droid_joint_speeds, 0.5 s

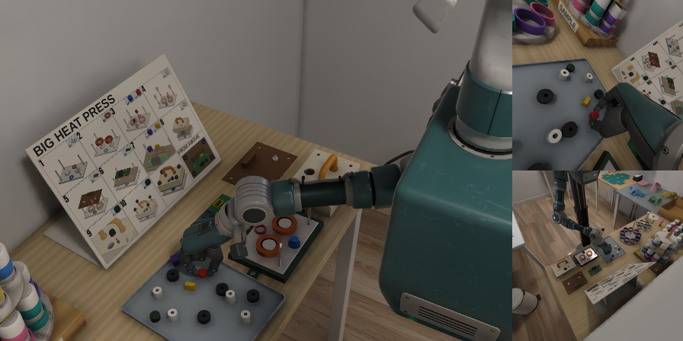R joints 12 30 -34 90 26 -46 7, 512 -122 26, 1 0 -100, 91 41 1, 4, tips 15 33 124, 16 60 125, 6 44 67, -10 39 59, -21 39 53. Torso joints 843. Base. Camera 27 541 1024, 35 -66 -66, -88 -47 -1

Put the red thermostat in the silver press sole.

[-0.08, 0.15, 0.23, 0.58, -0.16, -0.53, 0.46, 1.00, 0.000, 0.000, 0.000, 0.000, 0.000, 0.000, 0.000, 0.002, -0.007, -0.002, 0.003, -0.003, -0.001, 0.002, -0.002, -0.001, 0.000, 0.000, 0.000]
